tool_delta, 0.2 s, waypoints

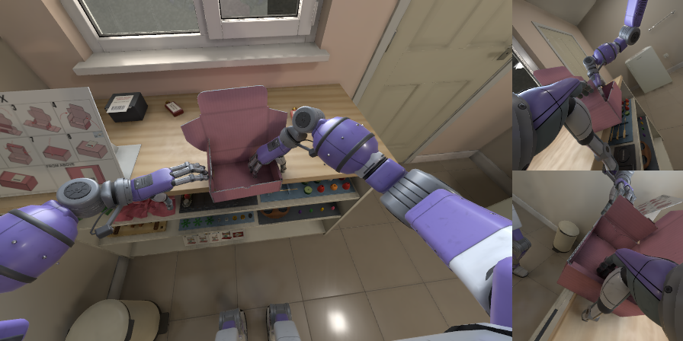R 43 512 366, 2 100 2, -99 3 -15, 82, tips 15 -2 125, 21 95 125, 4 95 125, -12 96 122. L -191 459 255, 51 83 24, -75 56 -36, 96, tips 15 29 113, 21 -121 114, 4 -123 115, -13 -123 111. Base. Head -6 54. Camera 1391, 0 81 59, 100 0 0

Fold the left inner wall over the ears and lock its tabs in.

R504498513505502499503t500500500i500500500m501507502r500500500 L497452515504504504500t500485509i500525512m500527510r500526511 B500500500 E501500
